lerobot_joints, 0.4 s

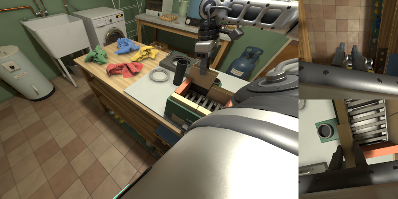R joints 45 100 -41 113 -80 108 4, 257 -470 205, -28 -5 -96, -20 98 0, 24. L joints 124 61 -102 119 -80 89 58, 406 239 288, 26 0 -96, 0 -100 0, 18. Torso joints 403. Base. Head -38 50. Camera 101 -48 471, 50 -40 -77, -62 -78 0
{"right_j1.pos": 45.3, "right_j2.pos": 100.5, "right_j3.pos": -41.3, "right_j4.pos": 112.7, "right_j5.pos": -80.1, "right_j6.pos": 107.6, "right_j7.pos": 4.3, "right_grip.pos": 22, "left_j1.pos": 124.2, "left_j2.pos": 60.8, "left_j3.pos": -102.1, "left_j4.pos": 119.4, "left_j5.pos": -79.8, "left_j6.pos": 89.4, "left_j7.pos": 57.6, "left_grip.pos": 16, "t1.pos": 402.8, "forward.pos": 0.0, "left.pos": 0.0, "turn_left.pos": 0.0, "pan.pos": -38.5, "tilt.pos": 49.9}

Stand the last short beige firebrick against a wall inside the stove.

{"right_j1.pos": 41.9, "right_j2.pos": 100.7, "right_j3.pos": -47.0, "right_j4.pos": 113.6, "right_j5.pos": -83.1, "right_j6.pos": 98.9, "right_j7.pos": 4.2, "right_grip.pos": 0, "left_j1.pos": 124.2, "left_j2.pos": 60.9, "left_j3.pos": -102.1, "left_j4.pos": 119.5, "left_j5.pos": -79.8, "left_j6.pos": 89.4, "left_j7.pos": 57.6, "left_grip.pos": 16, "t1.pos": 402.9, "forward.pos": 0.0, "left.pos": 0.0, "turn_left.pos": 0.0, "pan.pos": -38.5, "tilt.pos": 49.9}
